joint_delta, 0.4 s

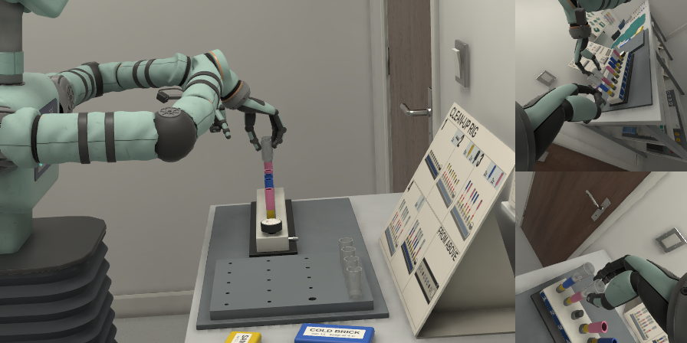R joints 92 18 -58 85 78 -103 94, 537 112 163, 7 2 -100, 95 31 7, 20, tips 13 22 105, 20 56 105, 6 55 105. L joints 9 89 4 122 122 -53 -8, 428 288 144, 17 -20 -97, -62 74 -26, 0, tips 28 -65 80, 24 -92 102, 5 -34 53. Torso joints 237. Base. Camera 549 -1659 576, -2 97 -26, 100 0 -7

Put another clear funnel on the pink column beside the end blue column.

R500500500500500500500514t500491500i500509500m500510500 Lt500499500i500500500m500499500
